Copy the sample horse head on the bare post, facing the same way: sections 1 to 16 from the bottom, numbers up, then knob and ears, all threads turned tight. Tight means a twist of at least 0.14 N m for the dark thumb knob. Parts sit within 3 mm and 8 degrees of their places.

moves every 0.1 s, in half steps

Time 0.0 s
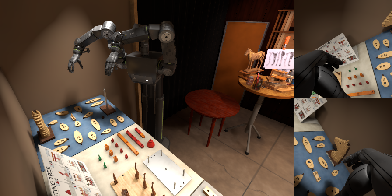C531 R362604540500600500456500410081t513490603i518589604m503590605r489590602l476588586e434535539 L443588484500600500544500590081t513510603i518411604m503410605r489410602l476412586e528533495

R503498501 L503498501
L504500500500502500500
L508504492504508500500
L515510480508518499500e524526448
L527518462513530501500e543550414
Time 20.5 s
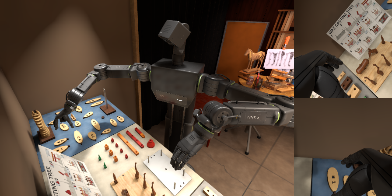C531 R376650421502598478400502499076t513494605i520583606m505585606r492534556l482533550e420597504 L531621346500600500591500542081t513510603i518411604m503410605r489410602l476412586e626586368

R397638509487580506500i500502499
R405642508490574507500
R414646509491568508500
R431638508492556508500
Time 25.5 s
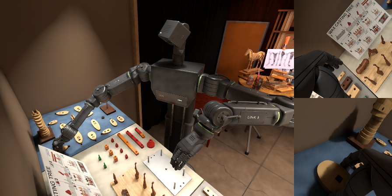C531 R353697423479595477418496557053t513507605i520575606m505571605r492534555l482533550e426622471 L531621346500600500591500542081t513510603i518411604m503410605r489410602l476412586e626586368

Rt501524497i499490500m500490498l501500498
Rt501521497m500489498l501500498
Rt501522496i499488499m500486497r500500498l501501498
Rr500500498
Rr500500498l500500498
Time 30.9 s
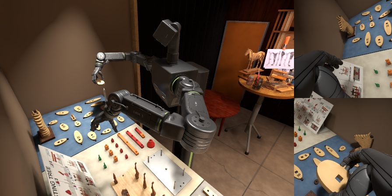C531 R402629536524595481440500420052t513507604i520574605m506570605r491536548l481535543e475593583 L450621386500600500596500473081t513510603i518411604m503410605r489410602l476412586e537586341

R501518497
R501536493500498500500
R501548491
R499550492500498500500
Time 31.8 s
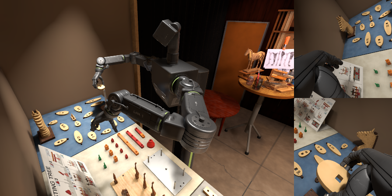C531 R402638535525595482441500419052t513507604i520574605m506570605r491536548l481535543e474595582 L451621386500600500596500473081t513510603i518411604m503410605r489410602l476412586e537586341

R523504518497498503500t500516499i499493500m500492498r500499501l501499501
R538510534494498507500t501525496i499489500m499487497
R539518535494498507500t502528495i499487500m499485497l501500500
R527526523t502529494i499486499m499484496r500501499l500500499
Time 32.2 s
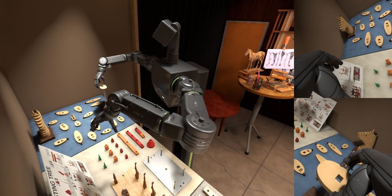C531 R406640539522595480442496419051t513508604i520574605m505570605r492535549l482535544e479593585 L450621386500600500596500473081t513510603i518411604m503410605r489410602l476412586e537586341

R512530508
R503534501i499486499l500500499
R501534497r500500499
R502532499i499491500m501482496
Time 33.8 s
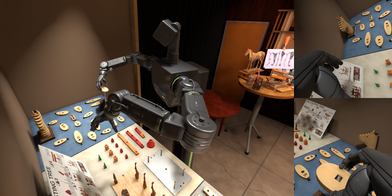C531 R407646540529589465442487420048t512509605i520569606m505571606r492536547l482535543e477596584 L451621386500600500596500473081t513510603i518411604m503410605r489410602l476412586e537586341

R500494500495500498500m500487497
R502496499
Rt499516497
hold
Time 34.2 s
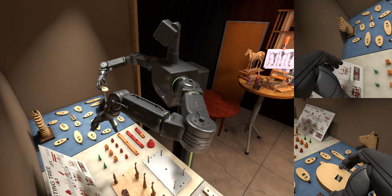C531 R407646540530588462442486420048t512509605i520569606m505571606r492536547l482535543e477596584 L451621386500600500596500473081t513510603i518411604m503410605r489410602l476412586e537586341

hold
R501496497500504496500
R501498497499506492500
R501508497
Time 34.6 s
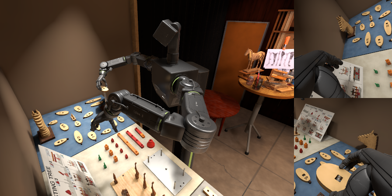C531 R407645540531587462440487421048t512509604i520569606m505571606r492536547l482535543e477596584 L451621386500600500596500473081t513510603i518411604m503410605r489410602l476412586e537586341

R503520497
R503522497t500516499i499499500
hold
R502504499m501488497
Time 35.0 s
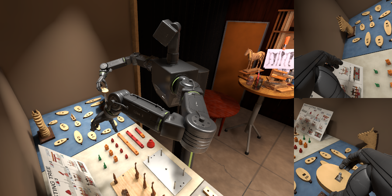C531 R407648540533586461439488422048t512509604i520569606m505570605r492536547l482535543e476597583 L450621386500600500596500473081t513510603i518411604m503410605r489410602l476412586e537586341

Rt501517498
hold
hold
R502524499
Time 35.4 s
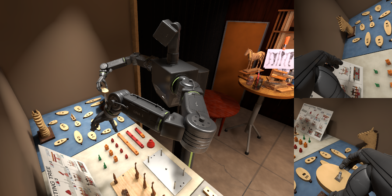C531 R407648540533586461439488422048t512509605i520569606m506570605r492536547l482535543e476597583 L451621386500600500596500473081t513510603i518411604m503410605r489410602l476412586e537586341

R502552499
R502578499
R502590499
R504594498
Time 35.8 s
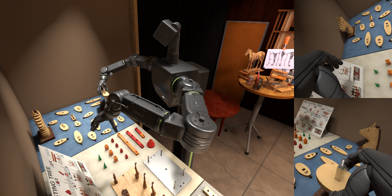C531 R407659540533586461439487421048t513509605i520569606m506570605r492536547l482535543e474601582 L451621386500600500596500473081t513510603i518411604m503410605r489410602l476412586e537586341

R504596498
R504596498e474542474
R501596497e471548469
R501596497e479558466
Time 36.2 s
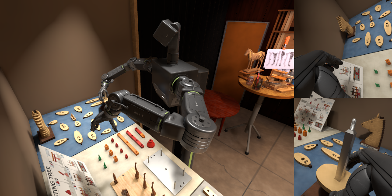C531 R407675540533586461439487421048t512509604i520569606m506571605r492536547l482535543e470608578 L450621386500600500596500473081t513510603i518411604m503410605r489410602l476412586e537586341

R501594497e482568462
R504588498e488570462
R504578498t500512499m500491499e488564462
R504552498t500504500i500499500m500497500e492546471
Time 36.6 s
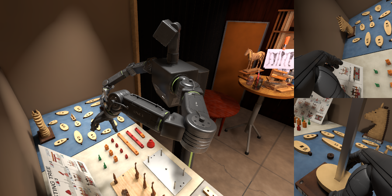C531 R407689540533586461439487421048t513509605i520569606m506571605r492536547l482535543e468618572 L451621386500600500596500473081t513510603i518411604m503410605r489410602l476412586e537586341

Rt500499500i500501500m500501500
R502508499t500499500i500502500
R504502498t499498500i500503500m500502500
Rt499497500i500503500m500502500
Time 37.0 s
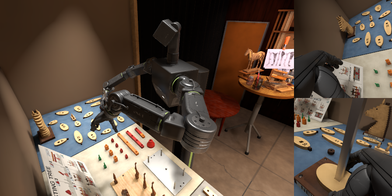C531 R407692540533586461439488421051t514508604i520570606m506573606r492536547l482535543e467621570 L451621386500600500596500473081t513510603i518411604m503410605r489410602l476412586e537586341

Rt499492500i500507500m500505500r500499501l500500501
Rt499490500i500507500m500506500l501498502
Rt498490500m500504500r500498505l500498504
Rt497490499i500502499r500499504l500499503
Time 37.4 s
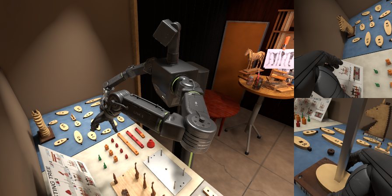C531 R406692540533586461439488421062t515503605i520577606m506578606r492535549l482533545e467621570 L451621386500600500596500473081t513510603i518411604m503410605r489410602l476412586e537586341

Rl500500502
Rt496492499r500500502l500501503
Rt495493499
Rr500500502
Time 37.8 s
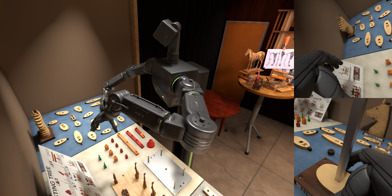C531 R407692540533586461439488422066t515499605i520578605m506578606r492534553l482534548e467621570 L451621386500600500596500473081t513510603i518411604m503410605r489410602l476412586e537586341

Rt494495498r500500502
Rt493496498
Rt493497498r500500502
hold
Rt492498499l501499501
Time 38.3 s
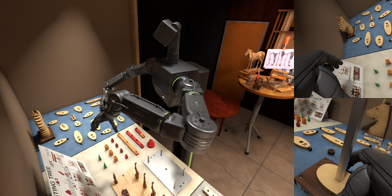C531 R407692540533586461439488422067t515498604i520578605m506578606r492534555l482534549e467621570 L451621386500600500596500473081t513510603i518411604m503410605r489410602l476412586e537586341

R496490506502500499500
R484468513507500495500t492499499
R472444521511500491500t493499499
R465424524515500489500t501502501
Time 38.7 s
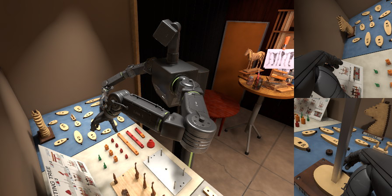C531 R405689541535586464439492421068t507497603i520578605m506578606r492534556l482533550e466619570 L450621386500600500596500473081t513510603i518411604m503410605r489410602l476412586e537586341

R469398520515500489500t505503501
R481368512
R493340505
R503324501
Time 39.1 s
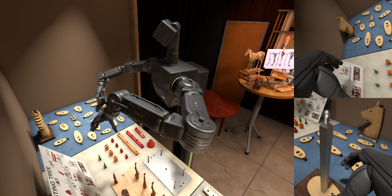C531 R400670544539587470439500421065t512500604i520578605m506578606r492534556l482533550e466610574 L450621386500600500596500473081t513510603i518411604m503410605r489410602l476412586e537586341

R515324495504504505500
R534334483513514516500
R556358469527528528500
R582388454538540538500e638392571
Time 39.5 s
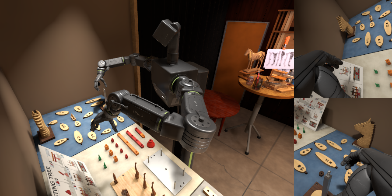C531 R403644543531592474434501425065t512500604i520578605m506578606r492534556l482533550e477596584 L450621386500600500596500473081t513510603i518411604m503410605r489410602l476412586e537586341

R594426446544546542500
R594464444544544542500
R577504451536534532500
R550540463523522523500
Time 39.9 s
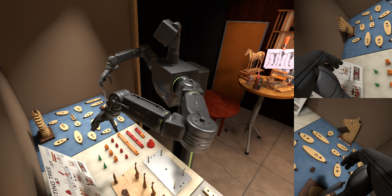C531 R417636536505600495417502444065t512500604i520578605m506578606r492534556l482533550e496581591 L451621386500600500596500473081t513510603i518411604m503410605r489410602l476412586e537586341

R525552478512512512500
R511540491
hold
hold
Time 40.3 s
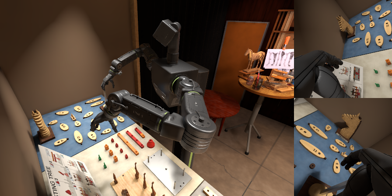C531 R419643533500600500414500449065t512500604i520578605m506578606r492534556l482533550e496580591 L450621386500600500596500473081t513510603i518411604m503410605r489410602l476412586e537586341

hold
hold
B500499499
B499495490
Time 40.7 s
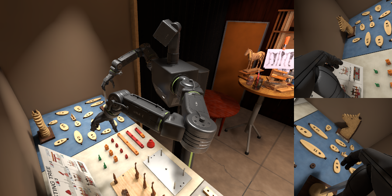C531 R420643533500600500414500449065t512500604i520578605m506578606r492534556l482533550e497580591 L451621386500600500596500473081t513510603i518411604m503410605r489410602l476412586e537586341

B497486473
B494477455
B492470442
B491467436
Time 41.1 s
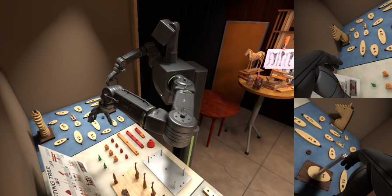C531 R427642555500600500409500459065t512500604i520578605m506578606r492534556l482533550e510580604 L441621405500600500593500463081t513510603i518411604m503410605r489410602l476412586e521586352

B492467437
B493471445
B495479459
B497489478
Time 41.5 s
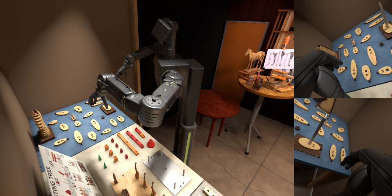C531 R441643587500600500403500474065t512500604i520578605m506578606r492534556l482533550e530580621 L431620437500600499586500448081t513510603i518411604m503410605r489410602l476412586e502586370

B501495487
B504492479
B507484461
B510477445
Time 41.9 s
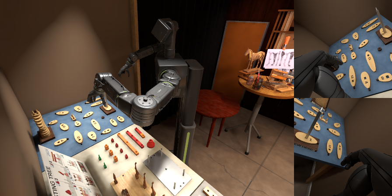C531 R446642595500600501402500480065t512500604i520578605m506578606r492534556l482533550e537580626 L426621446500600501582501443081t513510603i518411604m503410605r489410602l476412586e492586377

B511473437
B511472437
B510475444
B507482457
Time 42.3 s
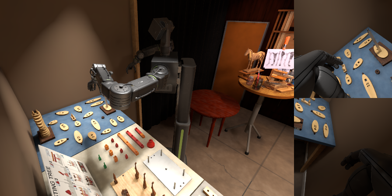C531 R460643625500600500400500498065t512500604i520578605m506578606r492534556l482533550e556580636 L415621482500600499571500429081t513510603i518411604m503410605r489410602l476412586e468586399

B504491476
B503496487
B507496481
B514493463
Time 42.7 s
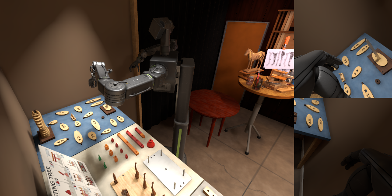C531 R467642631500600501400500504065t512500604i520578605m506578606r492534556l482533550e562580639 L413621491500600500566500425081t513510603i518411604m503410605r489410602l476412586e460586407

B520490447
B524487437
B524486436
B522487441
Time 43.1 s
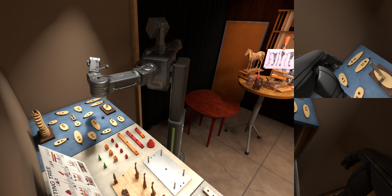C531 R480643651500600500402500521065t512500604i520578605m506578606r492534556l482533550e575580640 L403621522500600500553500415081t513510603i518411604m503410605r489410602l476412586e436586430

B517490453
B511494470
B506498486
B507502485
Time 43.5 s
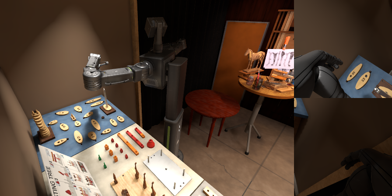C531 R490643660500600500405500530065t512500604i520578605m506578606r492534556l482533550e584580640 L401621539500600500544500410081t513510603i518411604m503410605r489410602l476412586e425586444

B514504469
B522505451
B528505440
B530505435
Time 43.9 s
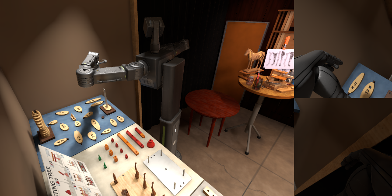C531 R499642665500600500409500541065t512500604i520578605m506578606r492534556l482533550e590580635 L396621556500600500533500406081t513510603i518411604m503410605r489410602l476412586e408586460

B528505438
B524504448
B517503463
B508502482
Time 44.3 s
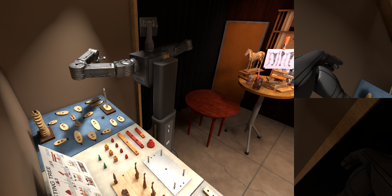C531 R511643673500600500416500555065t512500604i520578605m506578606r492534556l482533550e597580628 L392621580500600500518500402081t513510603i518411604m503410605r489410602l476412586e390586483

hold
hold
hold
hold
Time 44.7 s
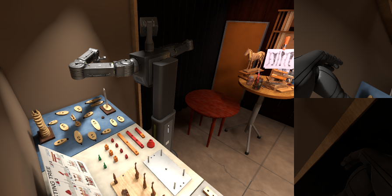C531 R512642672500600500417500555065t512500604i520578605m506578606r492534556l482533550e597580628 L393620580500600500518500402081t513510603i518411604m503410605r489410602l476412586e389586484

hold
hold
Li501500500r500506501l500501500
Lm501500500r500528499l501515506
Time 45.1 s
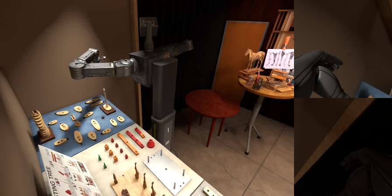C531 R512643673500600500417500555065t512500604i520578605m506578606r492534556l482533550e597580628 L392621581500600500518500402081t513510603i518411604m503410605r490411602l476413586e389586484

Li502500500r501552479l504541500
Lm502500500r502548457l506553479
Lr500527459l504538462
Lr500505476l501515465
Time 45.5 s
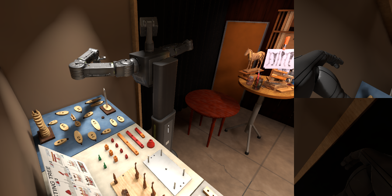C531 R512643672500600500417500555065t512500604i520578605m506578606r492534556l482533550e597580628 L393621581500600500518500402081t513510603i520411604m505410605r491467565l482467569e389586484

Lr501500491l500500483
Ll500499494
L493498490500490500500t500495501i500508501m500505500r501500497l501499498
L477498477501472497500l501500498
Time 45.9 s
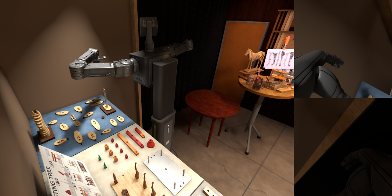C531 R512643672500600500417500555065t512500604i520578605m506578606r492534556l482533550e597580628 L392621581500600500519500402081t513510604i520413605m505411605r492467556l482467551e389586484

L457500460502448495500m500505500
L435506445505424491500t500495500i500502500m500505500
L419520435507406491500t500494501i500502500m500502500
L409540430507396491500t500483502i500508501m500508500r500500498l500500499
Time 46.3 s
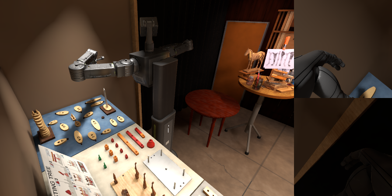C531 R512643672500600500417500555065t512500604i520578605m506578606r492534556l482533550e597580628 L384622574504600503552500415071t513503604i520420605m505418605r492466556l482467550e392587477

L406564429508394492500t500497500i500501500m500501500r499500500l500500501
L406588429508392494500t500503499i500498500m500501500l500500501
L406608429511392495500r500500501
L408622429512392497500e500526500
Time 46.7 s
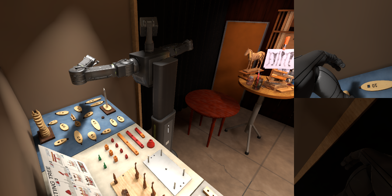C531 R512643672500600500417500555065t512500604i520578605m506578606r492534556l482533550e597580628 L369634563505599510591499459067t513500605i520420606m505420605r491466556l482467551e394591472

L409632430511394500500e495528513
L414640432512398502500l500500499e490532526
L418646435510402502500e485540541
L424650439509406505500e484548553
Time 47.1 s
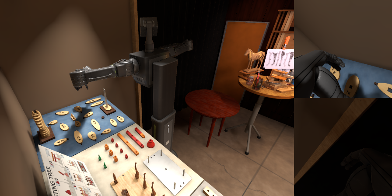C531 R512643672500600500417500555065t512500604i520578605m506578606r492534556l482533550e597580628 L354656552498598518599499515069t513502604i520420606m505420605r492466556l482467550e393596475

L430654443509412505500e483552562
L437658449507420506500
L447650458505434507500
L462630468502452506500
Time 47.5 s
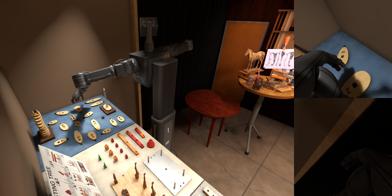C531 R512643672500600500417500555065t512500604i520578605m506578606r492534556l482533550e597580628 L342681544488597519582499558069t513502604i520420606m505420605r492466556l482467550e390605485

L481596480502472504500
L493556490501486502500
L500526496
hold
